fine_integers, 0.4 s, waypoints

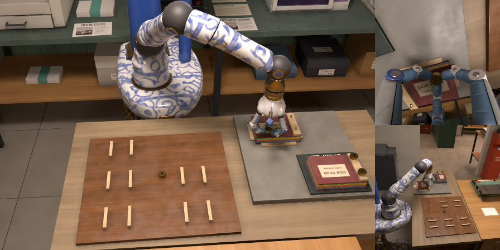R 438 352 74, 0 -1 -100, -79 -61 0, 20, tips 0 -20 132, 14 8 132, -16 8 132. Base. Camera 1400 -69 995, -74 12 -66, 16 99 0
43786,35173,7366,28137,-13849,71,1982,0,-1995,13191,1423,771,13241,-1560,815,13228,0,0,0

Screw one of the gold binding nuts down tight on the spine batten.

41570,43751,7341,29165,-11715,127,504,0,-1694,13027,890,524,12907,-917,588,12896,40,36,-6
